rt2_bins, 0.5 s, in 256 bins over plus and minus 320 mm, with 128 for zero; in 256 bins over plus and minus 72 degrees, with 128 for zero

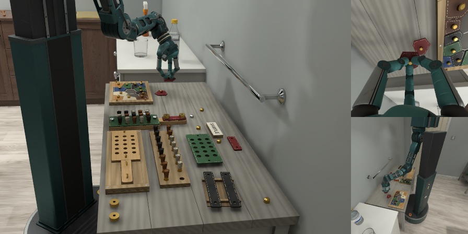R 146 424 93, 2 15 -99, -99 16 0, 7, tips 0 -11 152, 12 7 152, -10 6 152. Base. Camera 821 -853 576, -40 81 -43, 89 46 5

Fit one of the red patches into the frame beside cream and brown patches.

0 116 119 131 147 156 58 255 128 128 128 128 128 128 128 128 128 128 128 128
